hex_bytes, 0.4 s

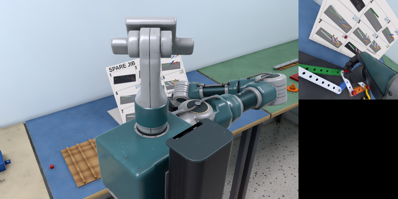R 72 758 1054, 0 100 1, -32 -1 95, 6, tips 15 36 124, 24 55 125, 7 59 125, -10 41 60, -22 40 54. Base. Camera 1615, -1 53 85, 100 2 0

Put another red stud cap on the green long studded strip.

806800824800800800FFF7F97F2806800800800800800800800800800800800800800800800
